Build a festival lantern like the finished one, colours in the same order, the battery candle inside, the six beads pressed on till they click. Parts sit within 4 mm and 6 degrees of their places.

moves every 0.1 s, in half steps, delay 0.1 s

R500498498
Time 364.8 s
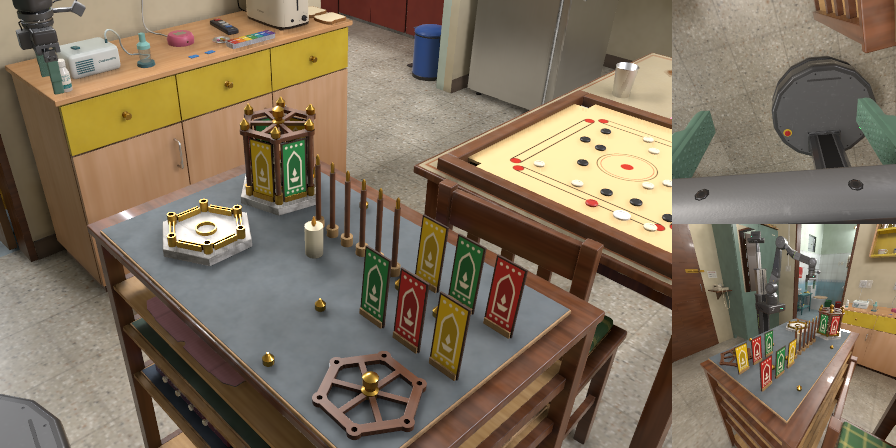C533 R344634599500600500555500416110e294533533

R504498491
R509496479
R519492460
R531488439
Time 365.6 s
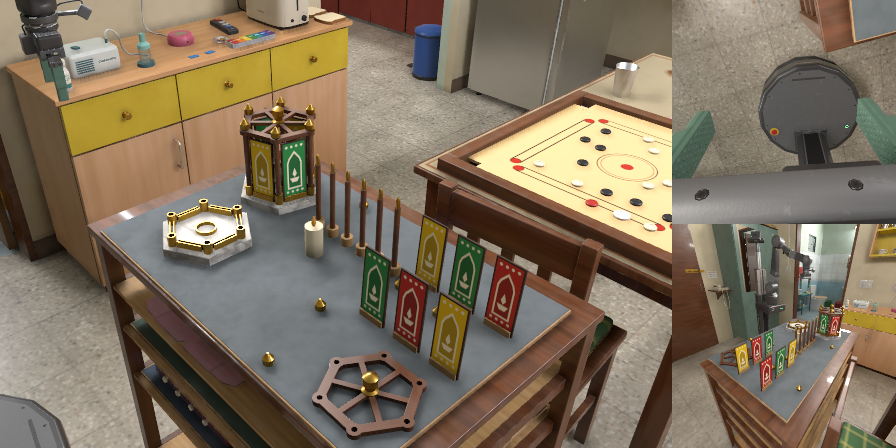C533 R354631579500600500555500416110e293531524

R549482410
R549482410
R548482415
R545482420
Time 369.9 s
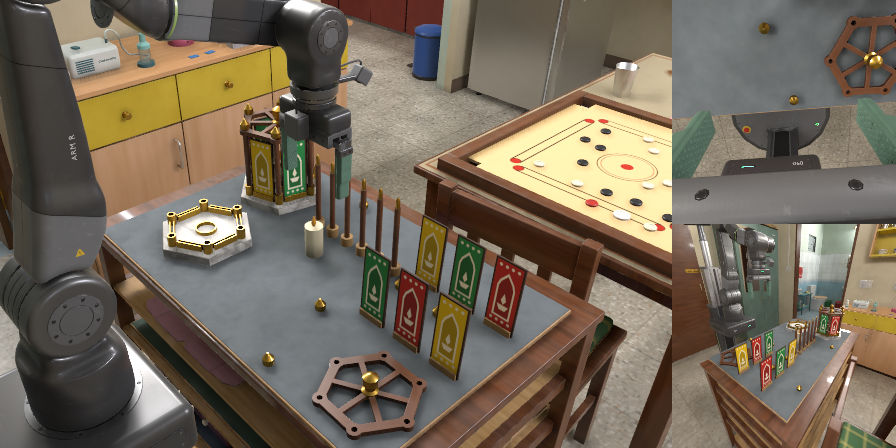C533 R495625476500600500568500427110e422530431

B505485502
B503492501
hold
hold
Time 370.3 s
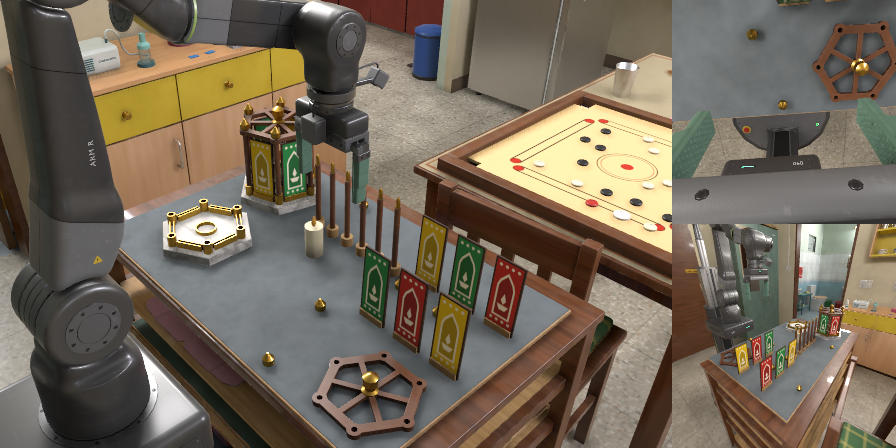C533 R500625474500600500569500427110e428530427

hold
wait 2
E505499
E524494
E555487
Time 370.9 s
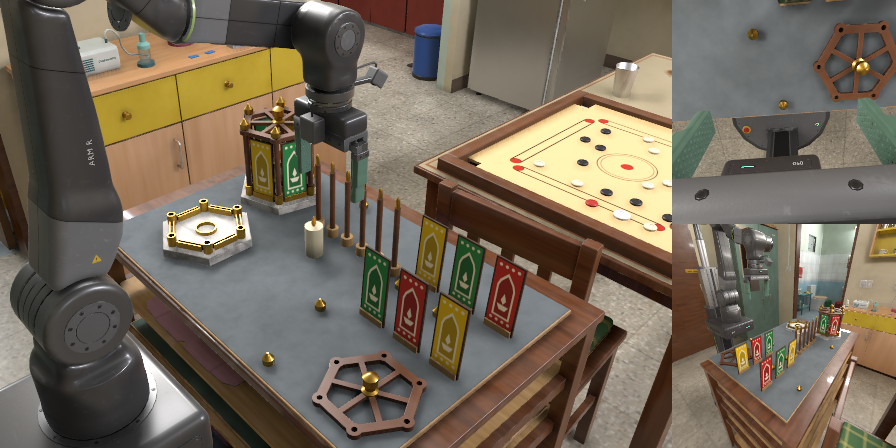C533 R500624474500600500569500427110e428530427

E590479
E618472
E634468
E635468
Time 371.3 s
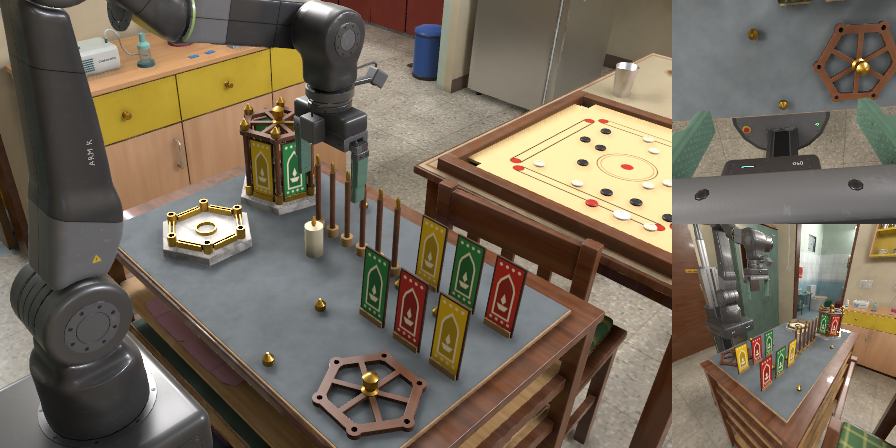C533 R500624474500600500569500427110e428530427

E621471
E593478
E557486
hold
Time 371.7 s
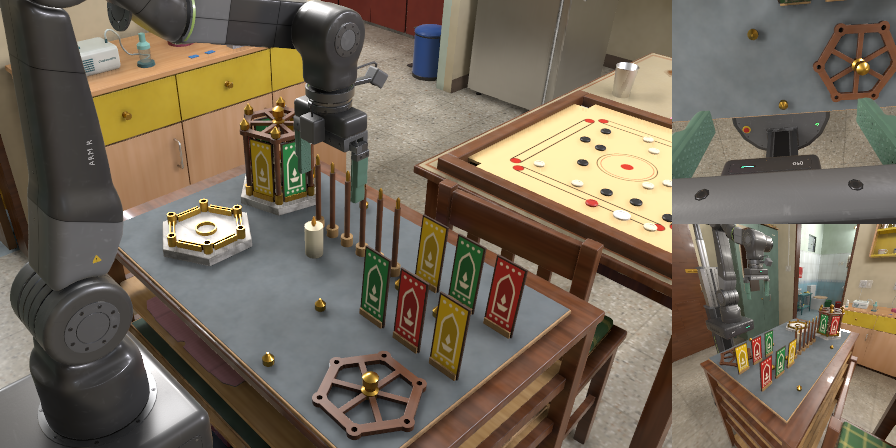C533 R500624474500600500569500427110e428530427

hold
hold
hold
hold
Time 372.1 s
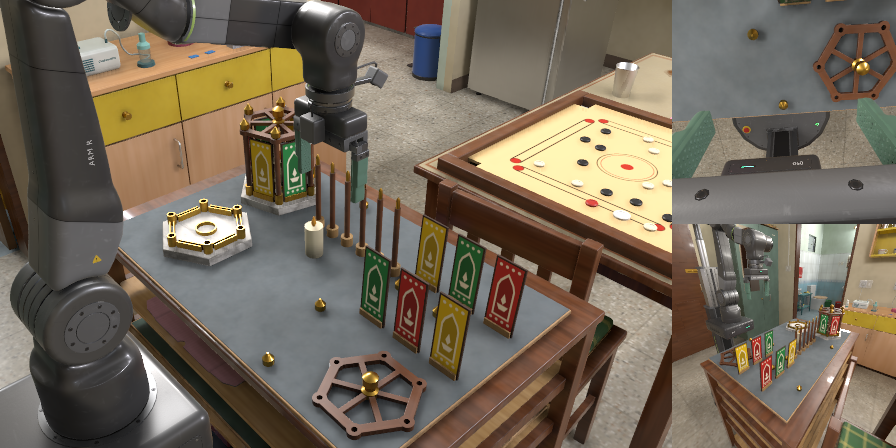C533 R500624474500600500569500427110e428530427

hold
R497498510500500500460
R495500522500500500460
R492518545500500500460
R490538564
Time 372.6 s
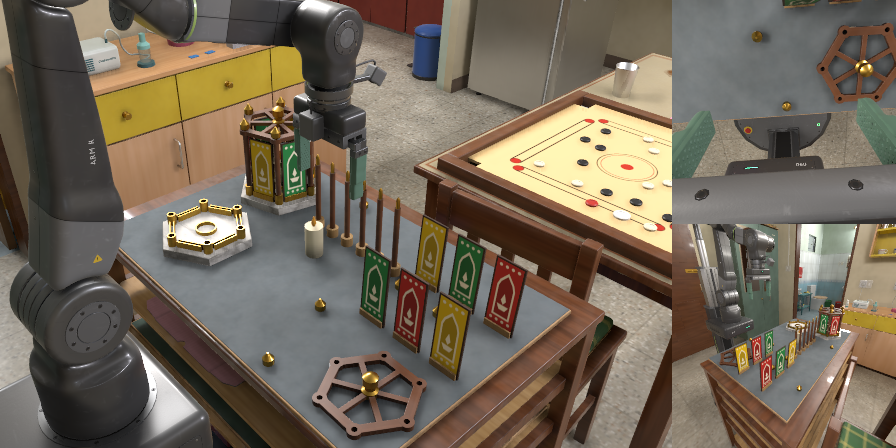C533 R499625477500600500569500427108e429530428

R488554576500500500461
R485560578
R485562578
R487564577
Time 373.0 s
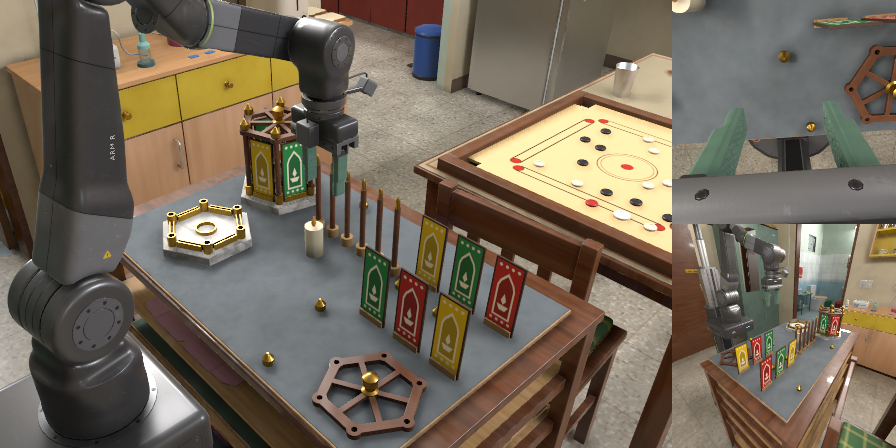C533 R496637494500600499569499427058e435533439

R487566577
R486566575
R486566575
R487566574
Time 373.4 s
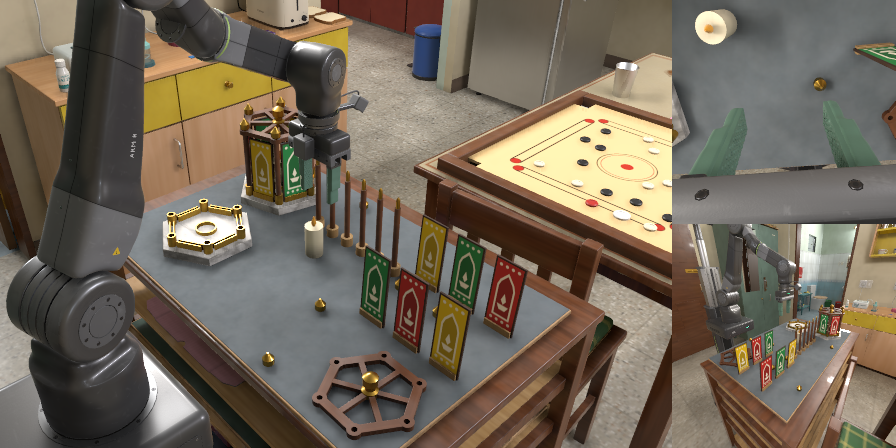C533 R494651511500600499569499427058e441538454

R486566572
R486566570
R489562563
R491554550
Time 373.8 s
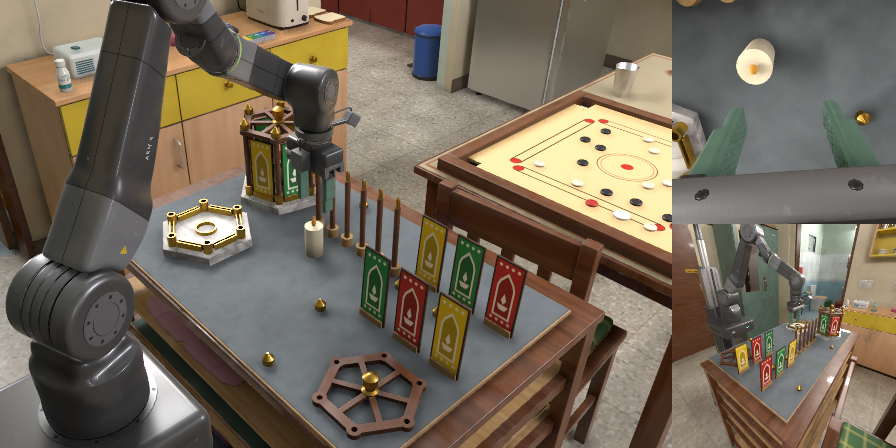C533 R491666527500600499569499427058e445547470

R493540533
R497528515
R499512506
hold
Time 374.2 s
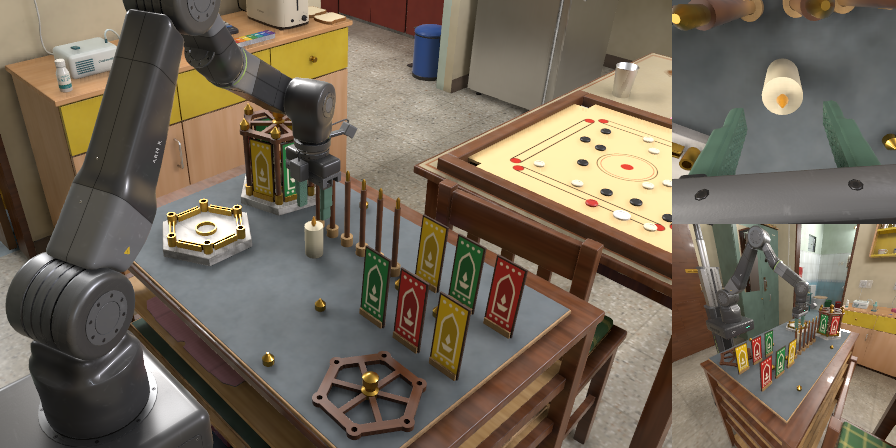C533 R490675533500600499569500427058e447554479

R499498498
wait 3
R499498496
R498496494
hold
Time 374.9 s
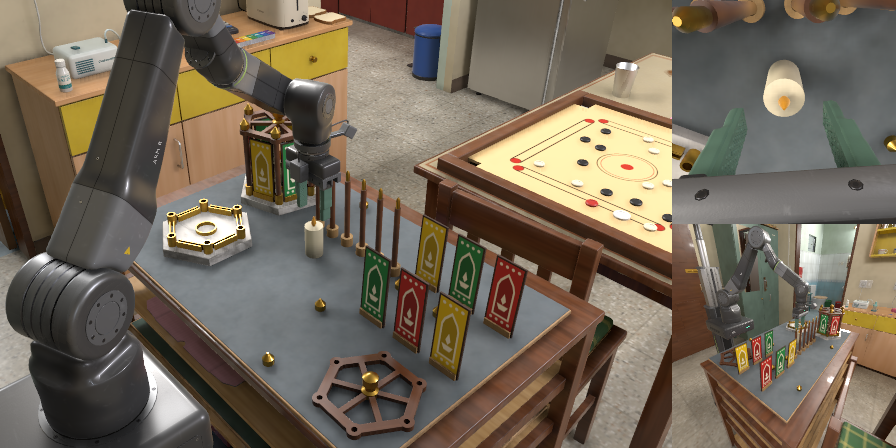C533 R490675533500600499569500427058e447554480

hold
hold
R502512499
R502528499
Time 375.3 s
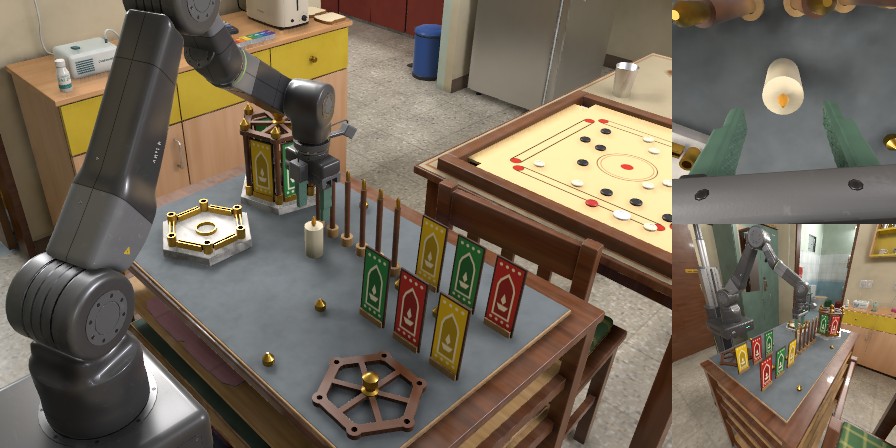C533 R490675533500600500569500427058e447554479

R500546500
R500552500502500499500
R499546498
R499532498
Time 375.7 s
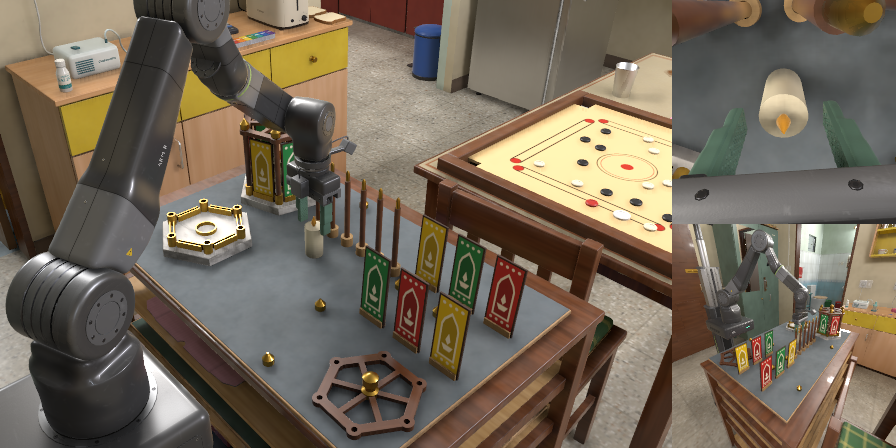C533 R490685533500600500569500427058e449558484

R500516497
hold
hold
R499498498500500500460
R499498498500500500460
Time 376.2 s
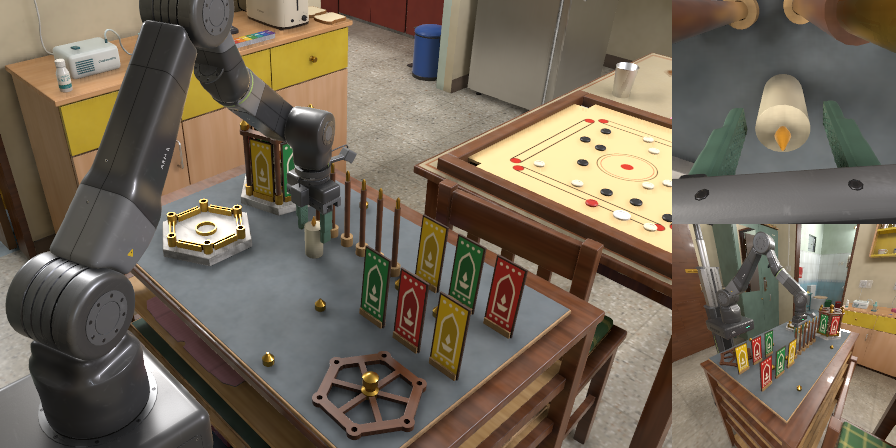C533 R490688533500600500569500427058e450560486

R499498498500500500460
hold
hold
R500498497500500500460
R500496497500500500490
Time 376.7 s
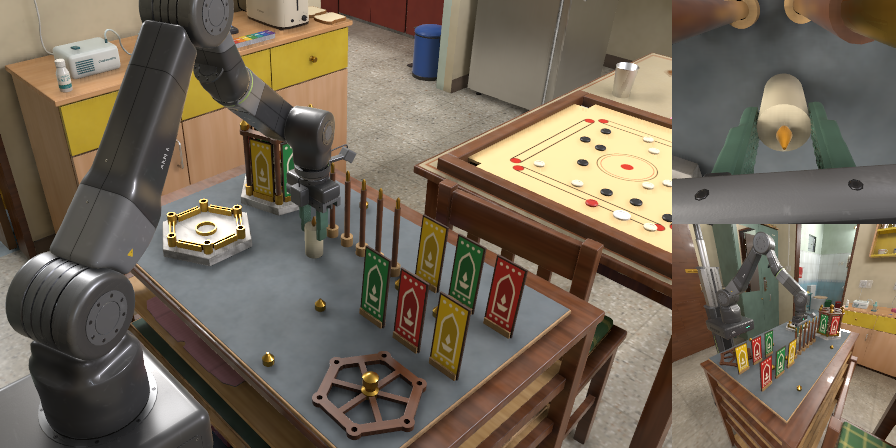C533 R490688533500600500569500427036e450561486

R499486498500500500490
R493472501500500500490
R464462506
R433458512
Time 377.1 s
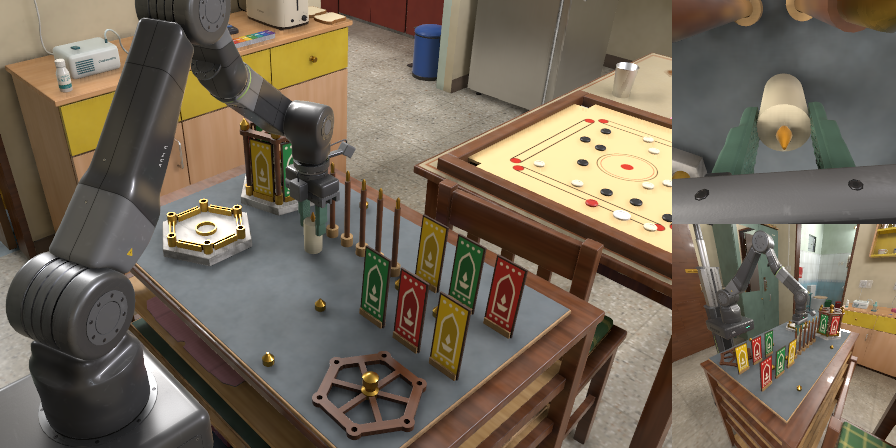C533 R489684534500600500569500427036e449559485

R408464517
R400474518
R395482519
R395484522501500502500
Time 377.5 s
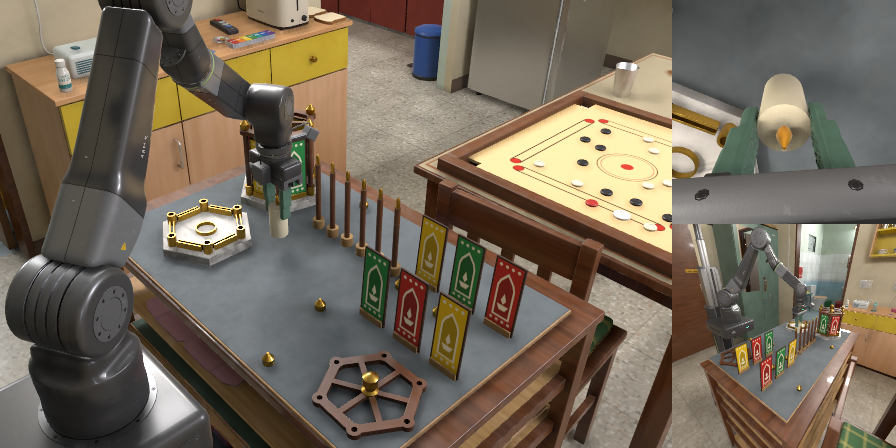C533 R469678538501600500569499427036e437553482

R394486521
R395488519
R398492520
R404496517
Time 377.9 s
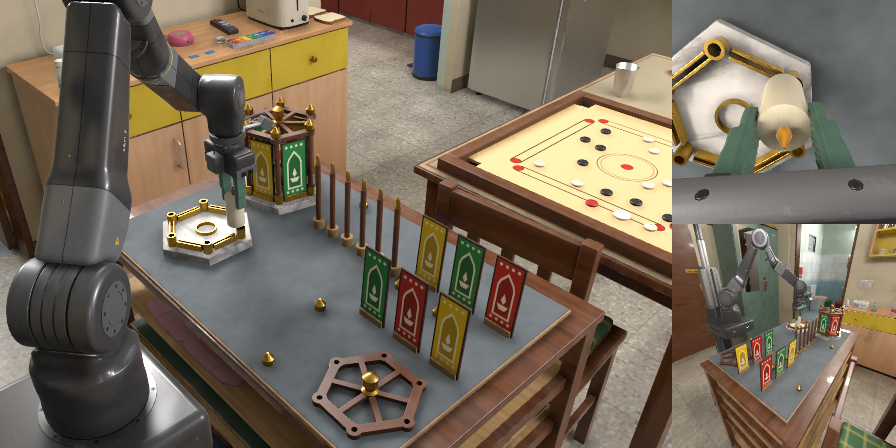C533 R446675543500600500569500427036e425551481

R423502513
R448510508
R474520503
R490524500
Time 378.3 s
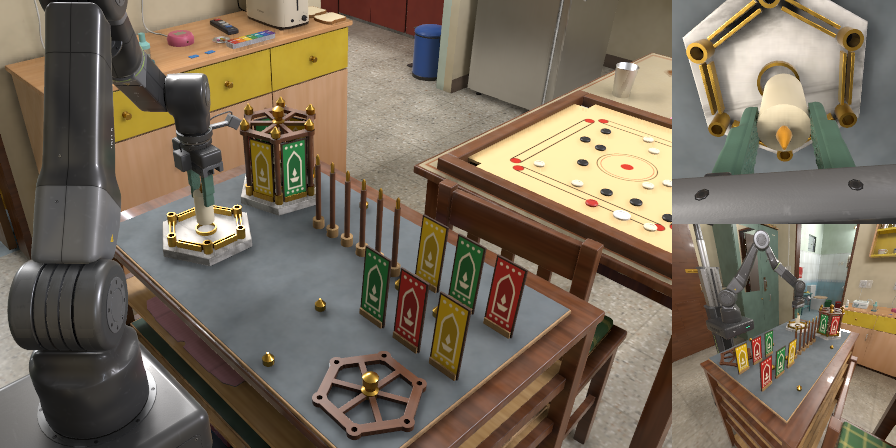C533 R431677546500600500569500427036e417551483

R499514498
hold
hold
R506502501
R507504502
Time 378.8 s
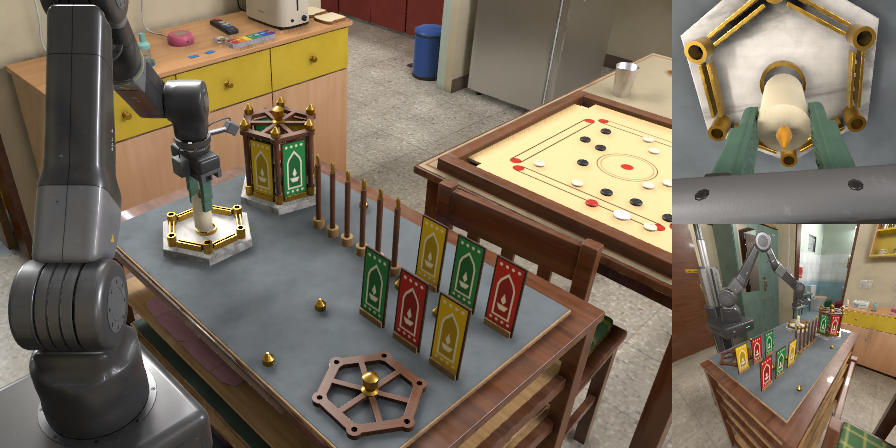C533 R431680546500600500569500427036e416553485

R504508502
R502510499502500499500
R502510499
R500508497
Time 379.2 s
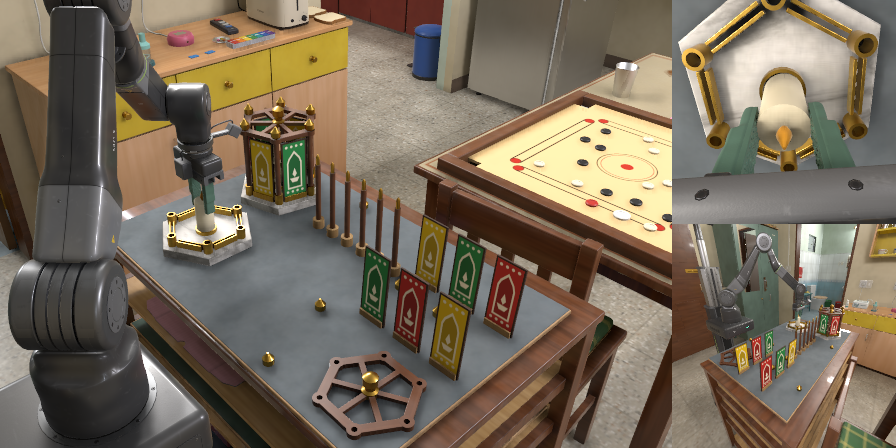C533 R432682547500600500569500427036e416554486

R500504497
hold
hold
R500500497500500500516
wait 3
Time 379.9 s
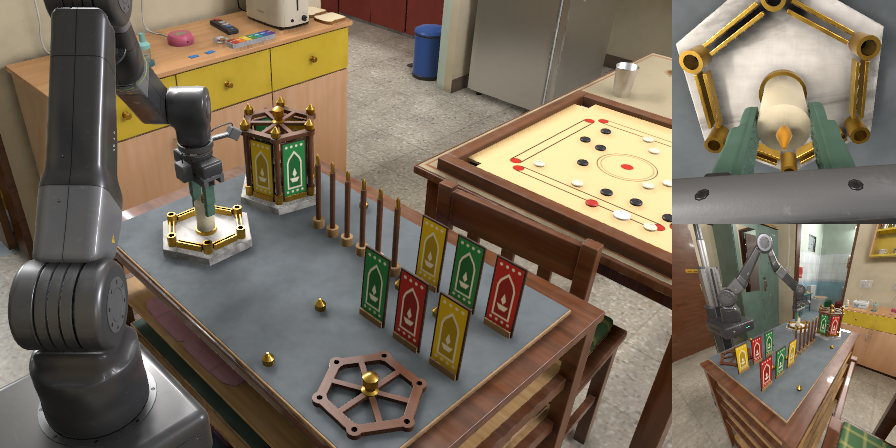C533 R432683547500600500569500427036e416555487

hold
hold
R499490498
R499478498
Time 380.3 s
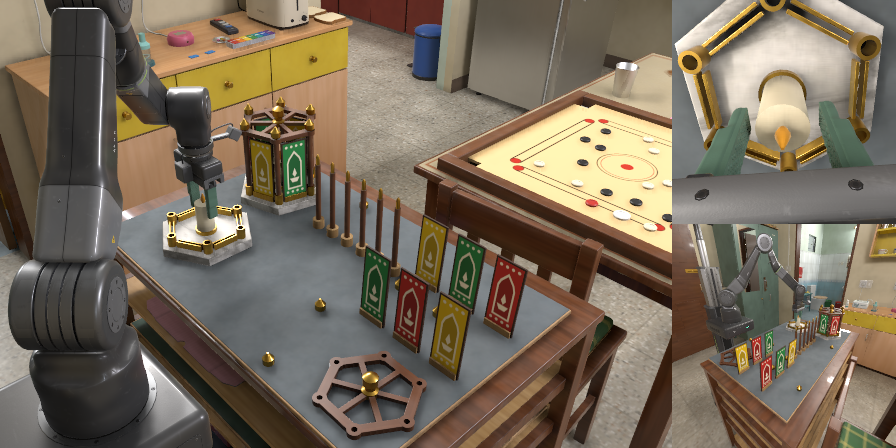C533 R432683547500600500569500427052e416555487

R510458500500500500478
R527436504500502500500
R550430509500506500500
R577440513500508500500
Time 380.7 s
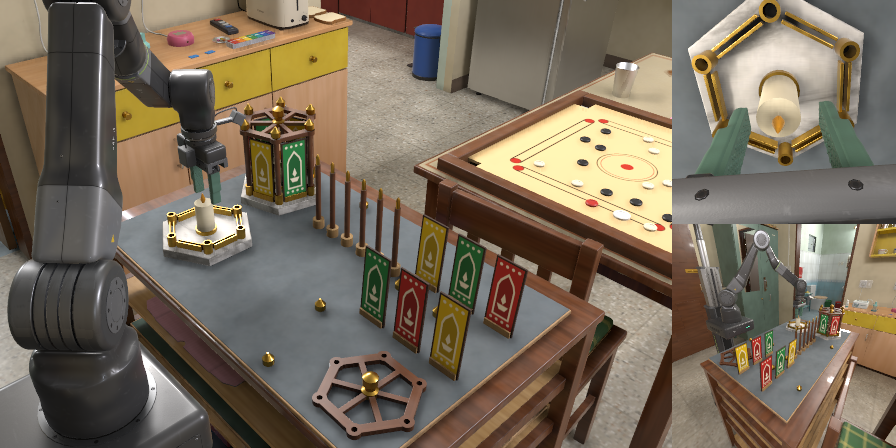C533 R436673548500600500568500427052e418551483

R595452517500508500500
R600458520500508500500
R600462520500508500500
R602464519500508500500
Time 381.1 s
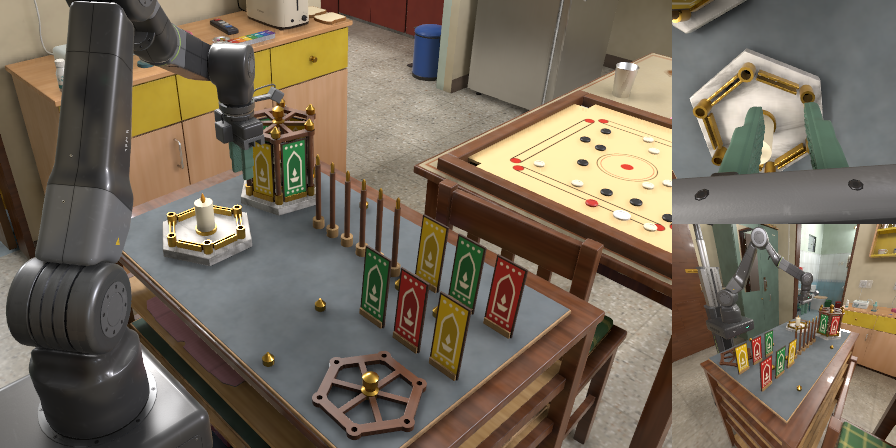C533 R456663552500600500563500423030e426550481

R602466519500508500500
R602466519502508499500
R596472518502508499500
R585478514500508500500
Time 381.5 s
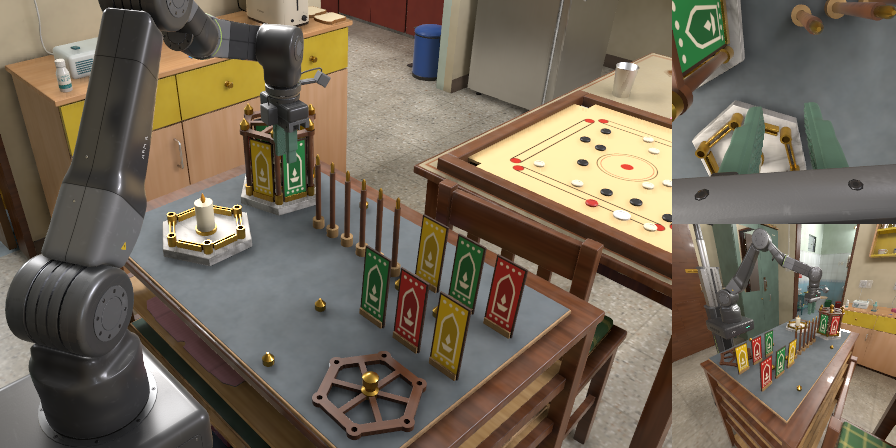C533 R478656557500600500558500419030e437554483

R567488511
R546498507500504497500
R525504503
R510500500
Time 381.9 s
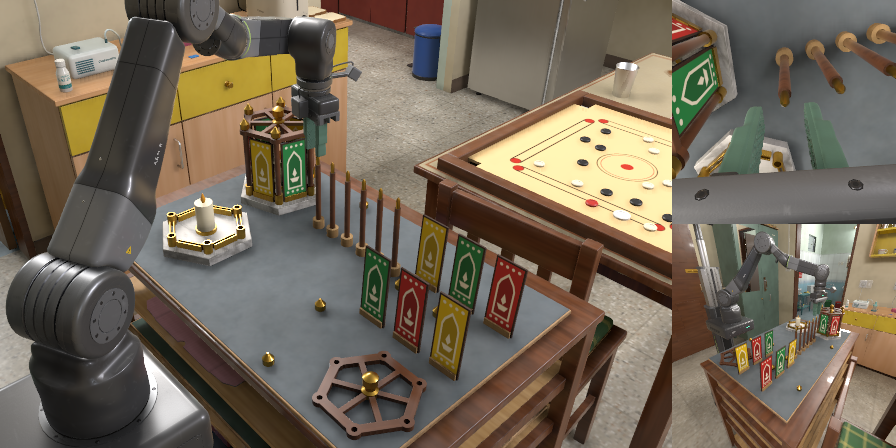C533 R491654559500600500555500417030e445559487

hold
hold
hold
R499512498
R499526498
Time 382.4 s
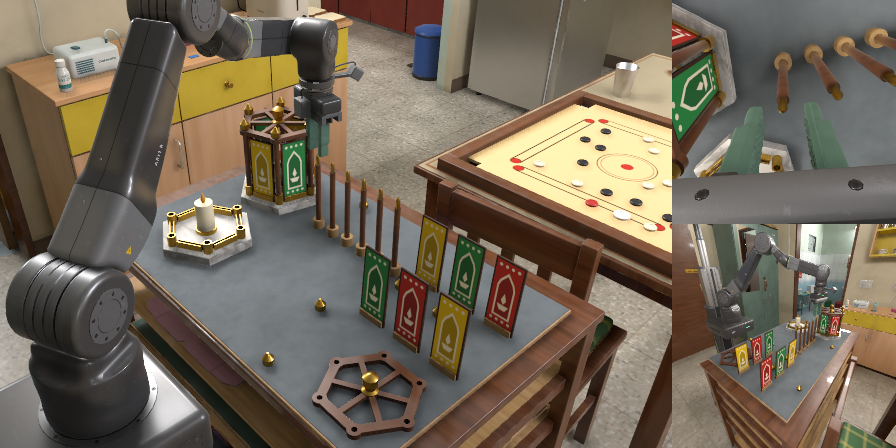C533 R492654559501600500555500417030e445560487

R499546498
R499560498
R499560498501500502500
R499550498
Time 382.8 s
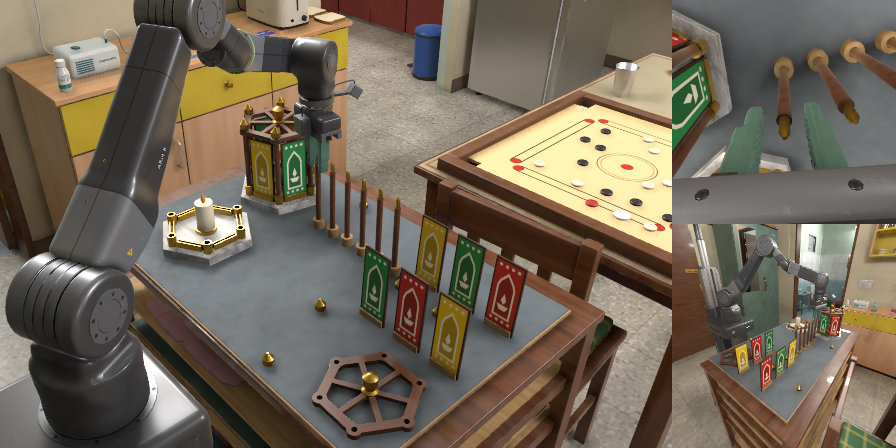C533 R491665560500600500555500417030e446563490

R499536496
R499526496
R500512497
hold
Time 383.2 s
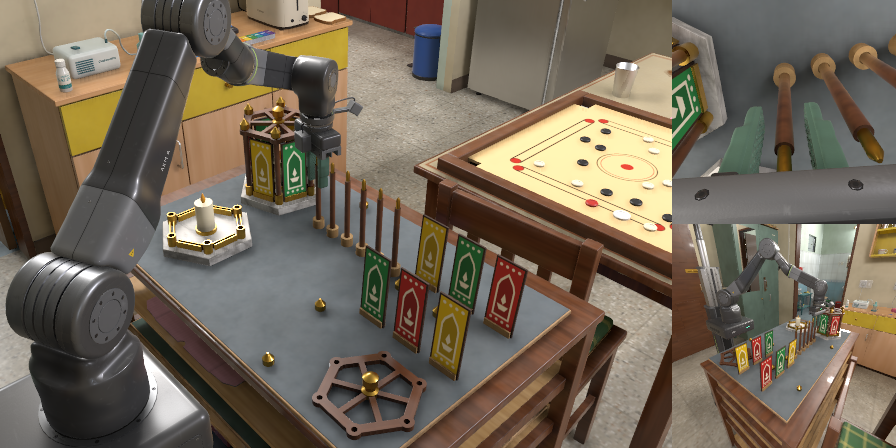C533 R491673560500600500555500417030e447566493

R500498497
R500498497500500500470
hold
hold
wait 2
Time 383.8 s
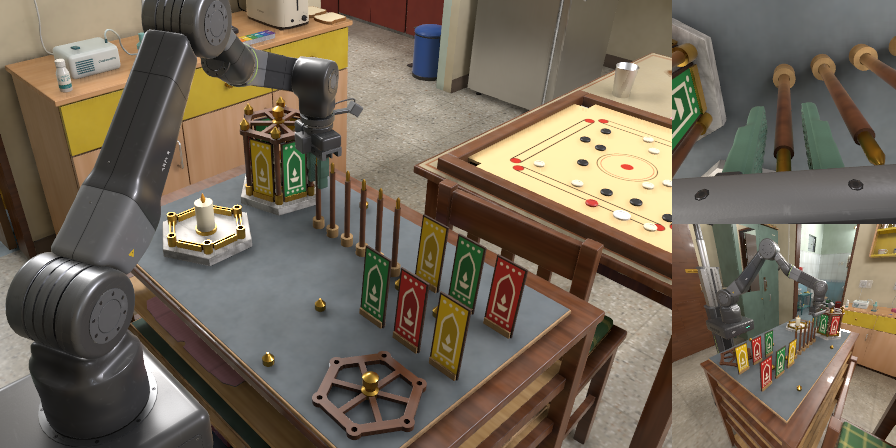C533 R491673560500600500555500417016e448567493

hold
R499496498
R499484498
R498470497
R492452496
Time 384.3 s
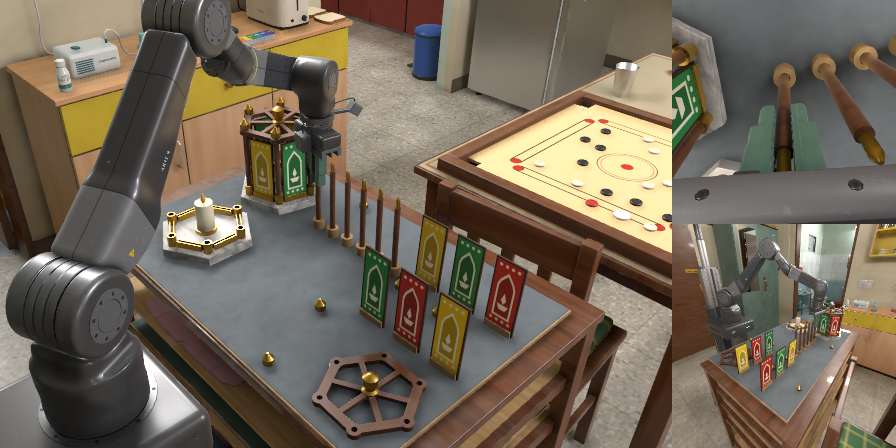C533 R491672560500600500555500417011e447566493

R478440497
R445442492
R417452489
R402462489
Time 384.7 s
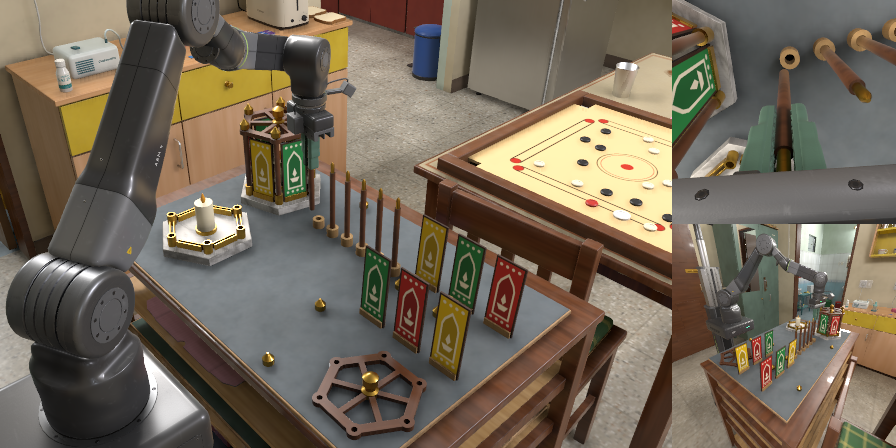C533 R486661559500600500555500417011e443560488

R399468488
R399470488
R397470490
R396474488
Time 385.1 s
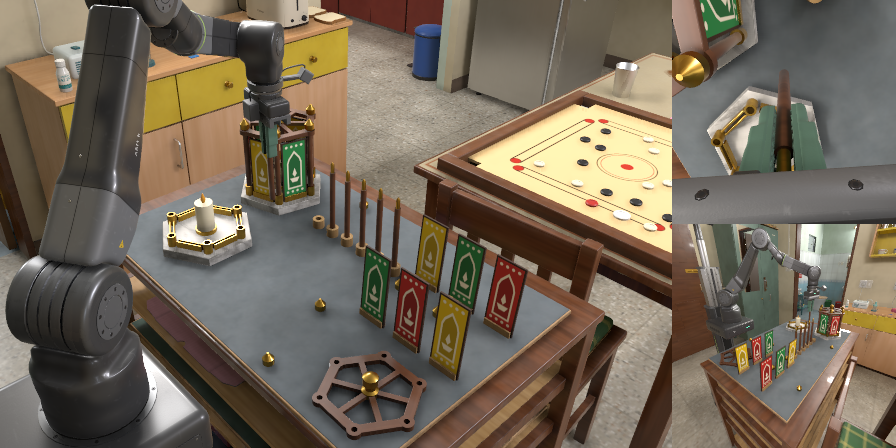C533 R464654557500600500555500417011e431552482

R396476488
R397478490
R396482488
R395492486
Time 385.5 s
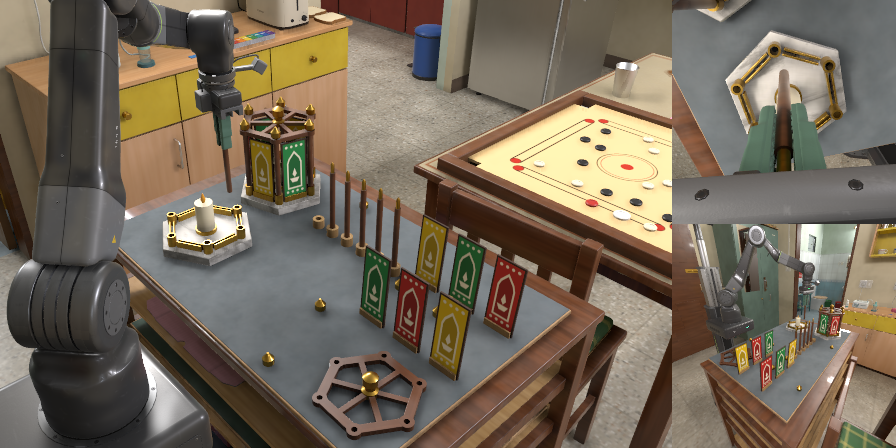C533 R441649556500600500555500417011e421547476

R397500490
R407520489
R421536491
R448544493
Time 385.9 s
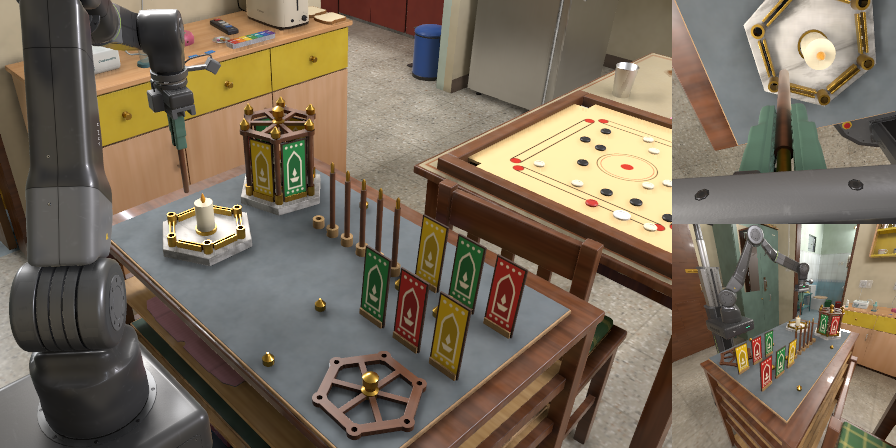C533 R419650553500600500555500417011e411545473

R476542496
R493536498
R498528497
R500516497
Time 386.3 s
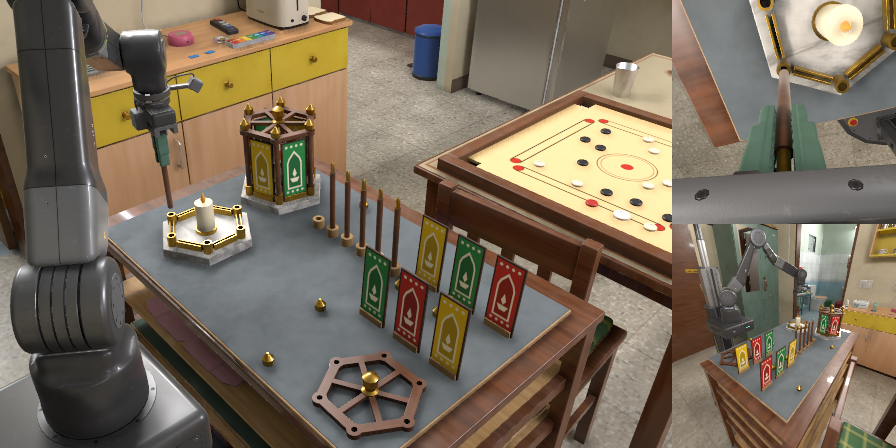C533 R412659553500600500555500417011e408547477

hold
hold
hold
hold
R499498498500500497500
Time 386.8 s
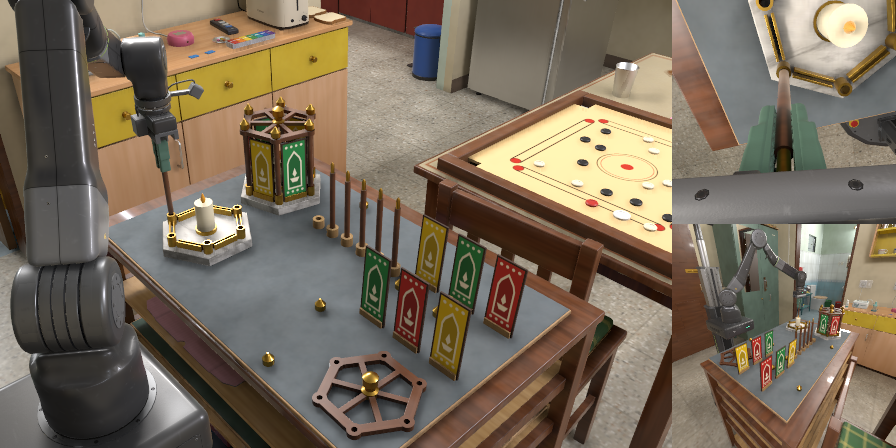C533 R412661553500600500555500417011e408548478

R499504498
R500512497
R502518496
R502522496
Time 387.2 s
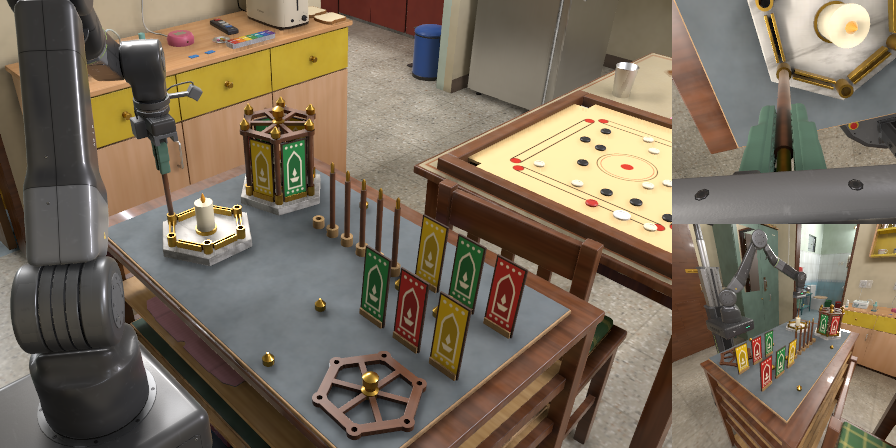C533 R412663553501600500555500417011e407549478

R502524499
R502520499
hold
R500502497
